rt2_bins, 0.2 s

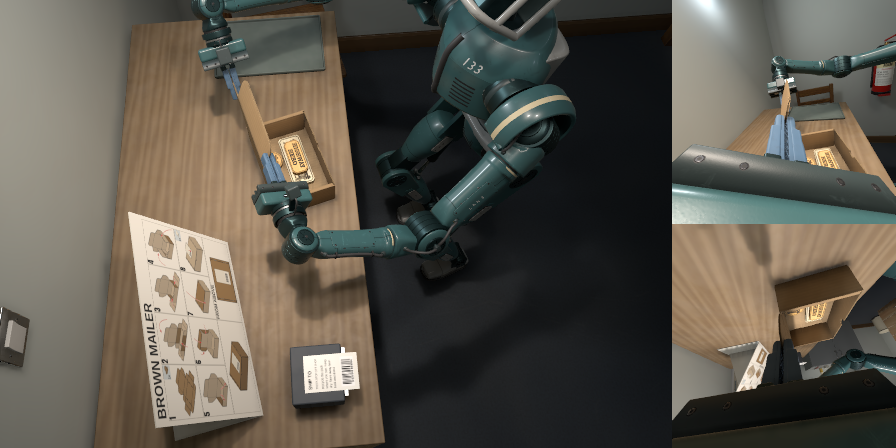R 605 -178 1022, -2 68 -74, -100 -1 2, 2. L 590 85 1110, 2 -100 0, -90 -2 -43, 2. Base. Camera 647 688 2083, -13 -39 -91, -94 33 0

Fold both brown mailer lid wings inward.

0 128 128 128 128 128 128 255 124 128 126 129 85 128 251 128 128 128
